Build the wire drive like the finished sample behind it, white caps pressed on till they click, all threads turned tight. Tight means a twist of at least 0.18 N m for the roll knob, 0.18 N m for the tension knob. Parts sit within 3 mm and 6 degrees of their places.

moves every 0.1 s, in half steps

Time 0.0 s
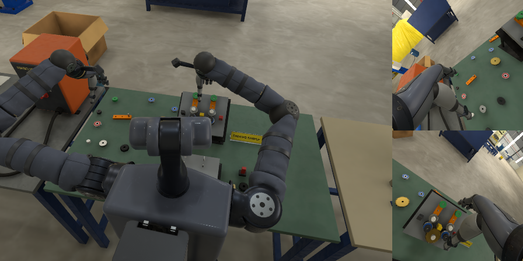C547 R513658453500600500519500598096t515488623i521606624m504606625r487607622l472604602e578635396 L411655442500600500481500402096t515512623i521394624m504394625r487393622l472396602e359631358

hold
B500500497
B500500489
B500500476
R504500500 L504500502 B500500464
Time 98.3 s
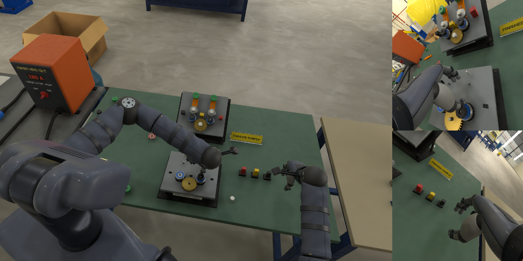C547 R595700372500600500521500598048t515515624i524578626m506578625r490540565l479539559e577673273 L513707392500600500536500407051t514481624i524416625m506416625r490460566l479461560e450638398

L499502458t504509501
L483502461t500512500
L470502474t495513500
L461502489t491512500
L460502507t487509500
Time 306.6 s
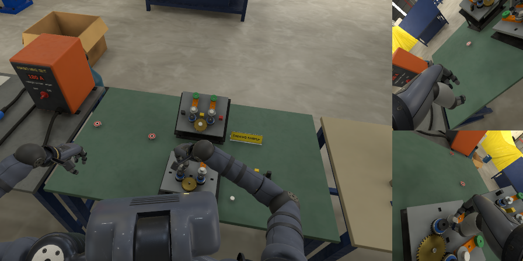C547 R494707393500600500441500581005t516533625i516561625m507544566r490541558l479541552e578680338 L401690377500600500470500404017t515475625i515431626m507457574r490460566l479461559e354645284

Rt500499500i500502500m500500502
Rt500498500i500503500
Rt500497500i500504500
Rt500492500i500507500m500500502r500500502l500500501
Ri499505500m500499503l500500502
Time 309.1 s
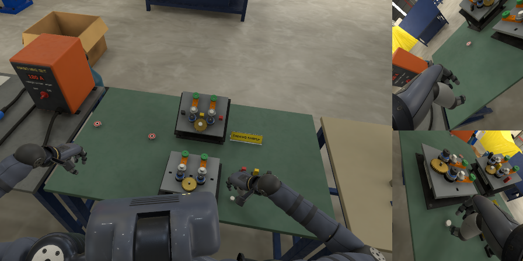C547 R547720369500600500442500581017t515524624i515569625m506543574r491540566l479539559e620673294 L401690376500600500470500404017t515475625i515431626m507457574r490460566l479461559e354645284

hold
hold
hold
R500500500
R502508500
R502520500
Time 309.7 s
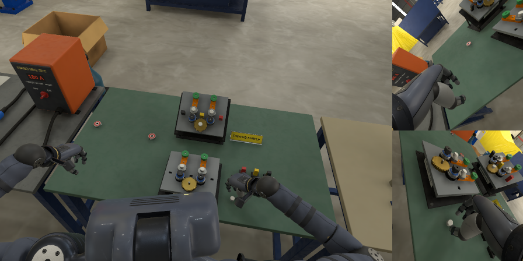C547 R547721368500600500442500581017t515524624i515569625m506543574r491540566l479539559e620674294 L401690376500600500470500404017t515475625i515431626m507457574r490460566l479461559e354645284

R502526502
R502528500
R502526500
R500520500
R500512500
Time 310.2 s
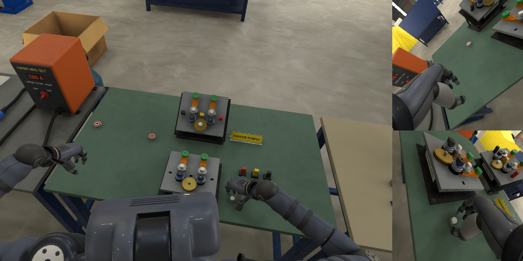C547 R547728369500600500442500581017t515524624i515569625m506543574r491540566l479539559e619677293 L401690376500600500470500404017t515475625i515431626m507457574r490460566l479461559e354645284

R500506500
hold
hold
hold
Rt500504500i500495500
hold
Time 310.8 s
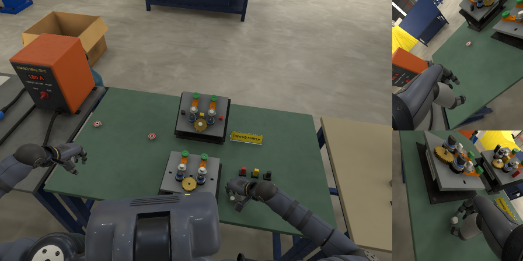C547 R547729369500600500442500581014t515526624i515567625m506543574r491540566l479539559e619677293 L401690376500600500470500404017t515475625i515431626m507457574r490460566l479461559e354645284

Ri500495500
Rt499503500i500495500
Rt500503500i501495500
Ri501495500
Rt500503500i500495500
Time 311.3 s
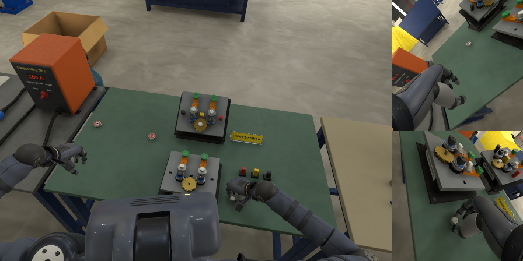C547 R547729369500600500442500581007t515530624i516561626m506543574r491540566l479539559e619677293 L401690376500600500470500404017t515475625i515431626m507457574r490460566l479461559e354645284

Rt500501500i500498499
Rt501505499i501494498m500500499r500500499l500500499
Rt501511497i502490496m501500497r500500497l501500497
R500488500t501513496i501489496
R500470500i501489496m500500497r500500497l501501497
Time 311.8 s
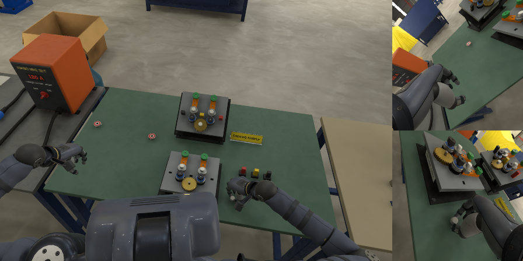C547 R547728369500600500442500581005t515531624i516558625m507543571r491540563l479539557e619677293 L401690376500600500470500404017t515475625i515431626m507457574r490460566l479461559e354645284

R498448500500502498500m500500497r499500497l501500497
R494432500500506498500m500500497l500500498
R476424504500508500500m500500497r500500497l500500498
R448426508500510500500e478502556
R423438512500512500500m500500497r500501497l500501498e458516579
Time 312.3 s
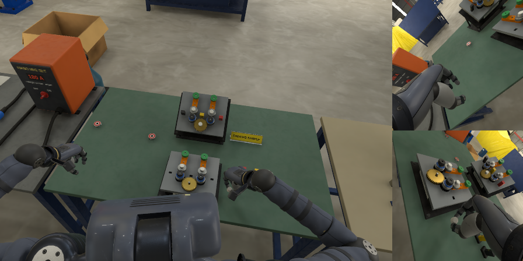C547 R540709370500600500447500585005t515531624i516558625m507544567r490540559l479539553e618674300 L402690376500600501470500404017t515475625i515431626m507457574r490460566l479461559e354645284

R409450515500514500500
R403460515500514500500m500500497
R401464515500514500500r500501499l500501499
R401470515500514500500
R401474515500514500500m500501498r500501499l500501499
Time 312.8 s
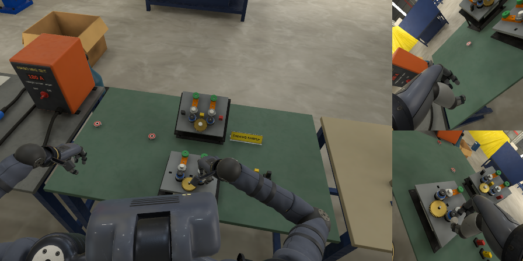C547 R514699374500600500459500591005t515531624i516558625m507544564r490542557l478541551e598680324 L402690376500600500470500404017t515475625i515431626m507457574r490460566l479461559e354646284

R415492512500512500500
R438520508500510500500
R466538504r499501499
R488540501
R500530498
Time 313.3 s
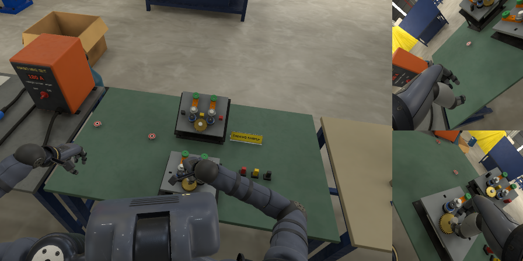C547 R502705376500600500464500593006t515531624i516558625m507545562r490543556l478541551e584685332 L401690376500600500470500404017t515475625i515431626m507457574r490460566l479461559e354646284

hold
R500504500
hold
hold
R502502502496502500500
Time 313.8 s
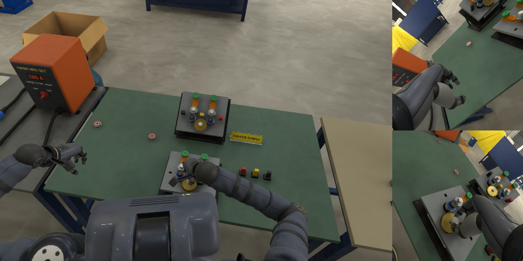C547 R502707376500600500464500593006t515531624i516558625m507545562r490543556l478541551e584686331 L401690376500600500470500404017t515475625i515431626m507457574r490460566l479461559e354646284

R502506506492502501500
R500508504494500500500
R500508502e502494502
R500510500
R502508500
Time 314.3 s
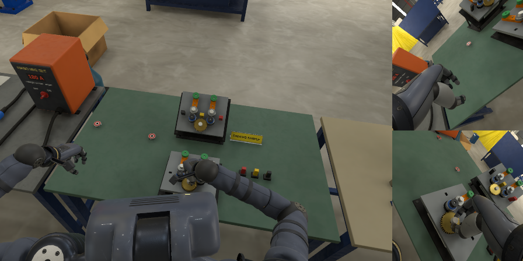C547 R502709376500600496465503594006t515531624i516558625m507545562r490543556l478541551e584685331 L401690376500600500470500404017t515475625i515431626m507457574r490460566l479461559e354646284

R500508500
R500508500
R500508500
R500506500
R500504500
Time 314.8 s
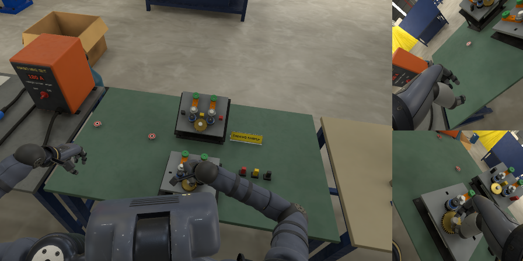C547 R502710376500600496465503594006t515531624i516558625m507545562r490543556l478541551e584686330 L401690376500600500470500404017t515475625i515431626m507457574r490460566l479461559e354646284

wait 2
Rt501509498i501492498
Rt500503499i500497499
Rt500499500i500501500
Rt500498500i500502500
Rt500497500i499503500
Rt500497500i499503500
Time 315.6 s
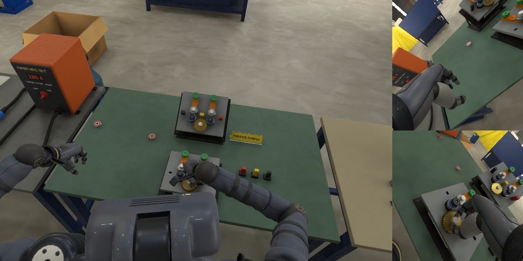C547 R502711376500600496465504594009t514529624i516561625m507545562r490543556l478541551e584686330 L401690376500600500470500404017t515475625i515431626m507457574r490460566l479461559e354646284

Ri499505500m500500501r500500501l500500501
Rt501500500i500504500m500499505r500500503l500499504
R500496500t501500500i500504500m500497506r500499503l500499503
R500482498504500500500m500499507r500498506l501498505
R500468500508500499500m500500504r500499504l501500503
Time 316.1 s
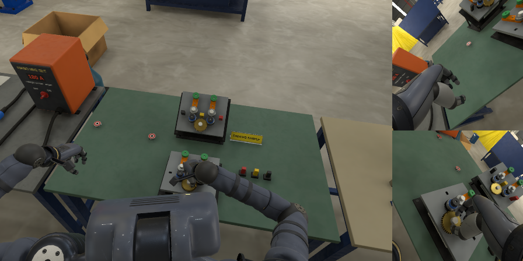C547 R502710376500600496465503594013t515527624i515567625m507543568r490542559l478540554e584686330 L401690376500600500470500404017t515475625i515431626m507457574r490460566l479461559e354646284

R495472510m500500502r500500504l500501503
R490486523m500500502r500500502l500500502
R492498523m499501503r500500502
R495504514m499501503r500500502
R498508506l501500501
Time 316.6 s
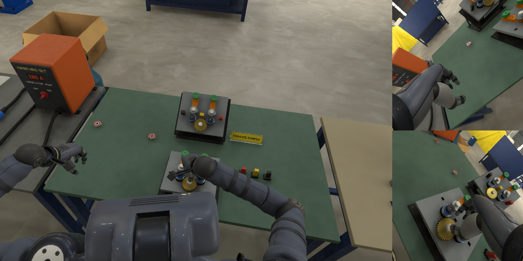C547 R501706380500600499465501594014t515527624i515568625m506543573r490541565l478540558e582684333 L401690377500600500470500404017t515475625i515431626m507457574r490460566l479461559e354646284

R500512500r500499501l501500501
R500516498m500500501
R500518498t500499501l500499501
R500518500
R502516502
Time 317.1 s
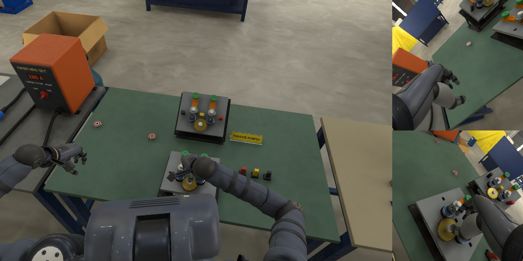C547 R500707380500600500465500594013t514528624i515568625m506543574r490540566l478539560e582684333 L401690376500600501470501404017t515475625i515431626m507457574r490460566l479461559e354645284

R502506502
R502496498t501498501
R507492481502500500500t501497501
R512494467
R510502473t500500499
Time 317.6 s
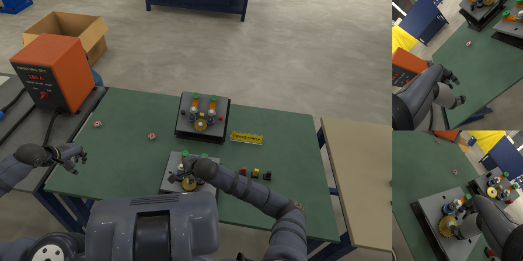C547 R502706377500600500465500594015t516525625i515568625m506543574r490540566l478539560e584685331 L401690377500600500470500404017t515475625i515431626m507457574r490460566l479461559e354646284

R505510490t500501499
R500518500
R500524500
R500516498
hold
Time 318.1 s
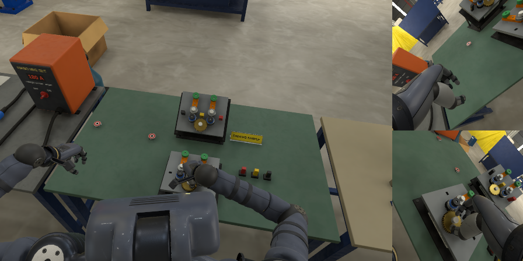C547 R502710376500600500465500594014t516526624i515568625m506543574r490540566l478539560e585687329 L401690377500600500470500404017t515475625i515431626m507457574r490460566l479461559e354646284

R500500500
hold
hold
hold
Rt500503500i500496500
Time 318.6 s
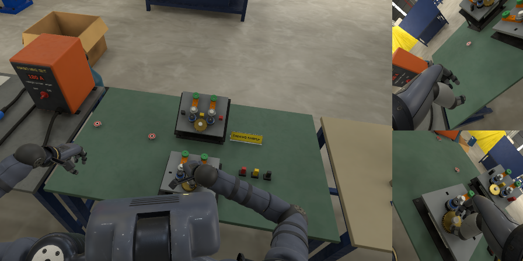C547 R502710376500600500465500594014t516526624i515567625m506543574r490540566l478539560e585687329 L401690376500600500470500404017t515475625i515431626m507457574r490460566l479461559e354646284

hold
Rt499503500i500496500
Rt499503500i500496500
Rt499503500i500496500
Rt500503500i500496500
Rt500503500i500499500
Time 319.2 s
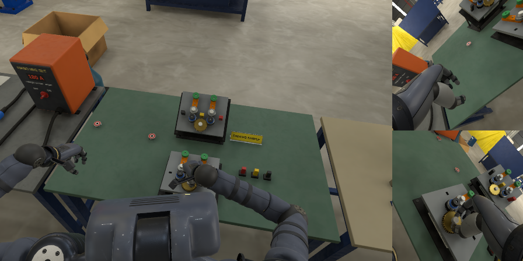C547 R502710376500600500465500594006t515532624i515562626m506543574r490540566l478539560e585687329 L401690376500600500470500404017t515475625i515431626m507457574r490460566l479461559e354646284

Rt500502500i500497499
Rt501508498i502490497m500500498r500501498l501501498
Rt502515495i503483494m500500497r500500497
R502496500t502517494i503482493m500500497l501500497
R500492500t502517494i503482493m500500497r500500497l501500497
R500490500m500500497r500500497
R500490500m500500497r500500497l500500498
